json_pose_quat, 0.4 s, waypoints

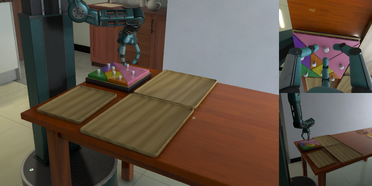R 184 252 78, 0 0 -100, 99 -14 0, 46, tips 0 -31 152, 29 17 152, -26 15 152. Base. Camera 1177 -769 530, -61 69 -40, 74 67 4
{"arm": {"position": [0.184, 0.252, 0.078], "rotation": [0.001, -0.754, -0.657, -0.001], "gripper": 0.046, "thumb": [0.000, -0.031, 0.152], "index": [0.029, 0.017, 0.152], "middle": [-0.026, 0.015, 0.152]}, "base": [0.000, 0.000, 0.000]}

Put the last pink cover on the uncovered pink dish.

{"arm": {"position": [0.184, 0.251, 0.101], "gripper": 0.059, "thumb": [0.000, -0.038, 0.153], "index": [0.033, 0.019, 0.152], "middle": [-0.033, 0.019, 0.153]}}
